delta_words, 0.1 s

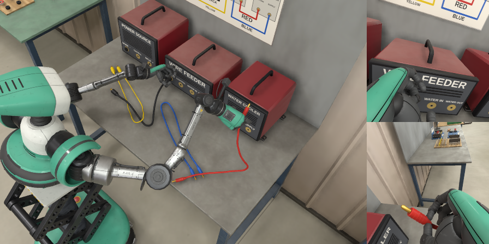R 267 1102 882, 48 73 49, 68 5 -73, 0, tips 17 36 106, 19 56 108, 7 45 63, -10 43 56, -22 42 51. L -24 1224 1213, 77 57 -28, -44 16 -88, 25, tips 16 -19 107, 17 -74 108, 6 -44 75, -10 -40 66, -22 -39 60. Base. Camera 1398, 1 79 61, 100 -2 0

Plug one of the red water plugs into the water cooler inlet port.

R left 12 down 52 away 23 tipnear 3 ccw 1 tipleft 2t502508497i501492496m500500499r500500500l501499501 L right 0 close 1t500500500i500500500m500500500r500500500l500500500
